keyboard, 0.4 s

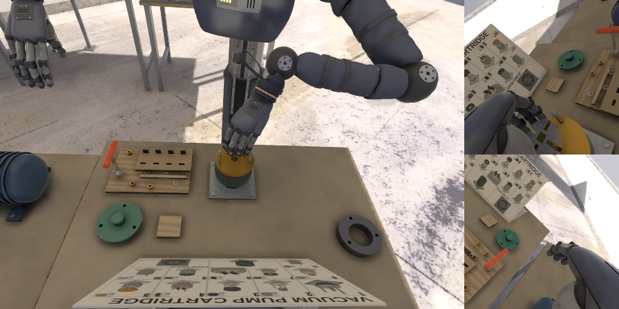R -397 341 552, 0 100 0, 20 0 -98, 96, tips 15 -27 114, 21 120 115, 4 121 116, -13 121 112, -28 117 92. L 42 479 469, -11 99 6, 55 0 84, 48, tips 15 -17 124, 21 -79 125, 4 -81 126, -13 -72 122, -28 -75 109. Base. Camera 1490, 5 75 66, 100 -6 0

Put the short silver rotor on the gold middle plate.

L> a2 f10 l1 x15
